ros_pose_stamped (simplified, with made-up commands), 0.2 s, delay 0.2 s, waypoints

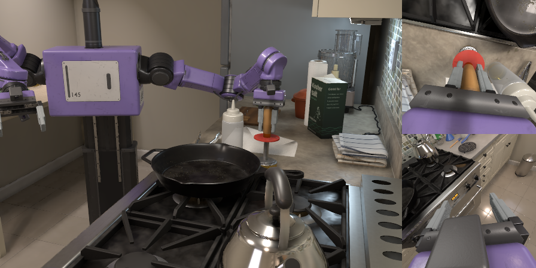R 557 -96 1118, 80 36 -48, 41 -91 0, 94. L 351 598 1048, 9 -4 -100, -36 -93 0, 30. Base. Camera 1594 335 1428, -95 4 -31, 4 100 0
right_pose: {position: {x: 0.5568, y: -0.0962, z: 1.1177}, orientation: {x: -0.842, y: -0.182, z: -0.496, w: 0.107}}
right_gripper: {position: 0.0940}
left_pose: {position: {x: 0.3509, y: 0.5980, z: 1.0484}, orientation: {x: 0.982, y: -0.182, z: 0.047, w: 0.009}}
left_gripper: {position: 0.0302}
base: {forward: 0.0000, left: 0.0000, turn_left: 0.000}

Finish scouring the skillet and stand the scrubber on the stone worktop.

right_pose: {position: {x: 0.5581, y: -0.0946, z: 1.1178}, orientation: {x: -0.840, y: -0.182, z: -0.500, w: 0.106}}
left_pose: {position: {x: 0.3506, y: 0.5997, z: 1.0483}, orientation: {x: 0.982, y: -0.182, z: 0.048, w: 0.012}}
left_gripper: {position: 0.0507}
base: {forward: 0.0004, left: -0.0001, turn_left: 0.000}
